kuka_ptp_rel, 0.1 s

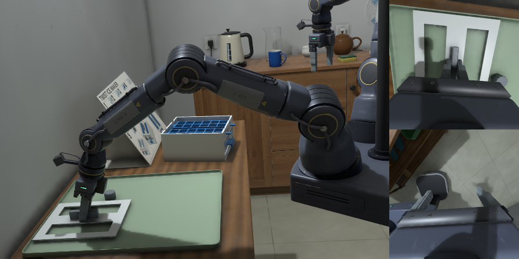R joints 15 0 -4 105 -20 70 -12, 347 -378 255, 0 0 -100, 0 -100 0, 110. L joints 36 52 0 61 -24 39 14, 566 579 30, 25 19 -95, 61 -79 0, 14. Torso joints 520. Base. Camera -455 1190 612, 65 -69 -31, -75 -66 -10

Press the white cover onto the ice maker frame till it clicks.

L: GRIP(0.0)
